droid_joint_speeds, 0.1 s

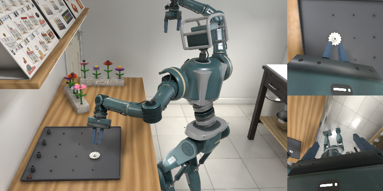R joints 160 15 -131 67 -26 108 -143, 395 -132 485, 0 0 -100, 0 -100 0, 110. L joints 90 122 -99 113 -120 96 119, 129 650 73, -30 40 -87, 80 60 0, 20. Torso joints 387. Base. Camera -841 1236 899, 66 -61 -45, -66 -75 4

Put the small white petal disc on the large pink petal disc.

[0.00, 0.00, 0.00, 0.00, 0.00, 0.00, 0.00, 0.00, -0.03, 0.04, -0.14, -0.14, -0.06, -0.23, -0.08, 0.82, 0.000, 0.000, 0.000, 0.00]
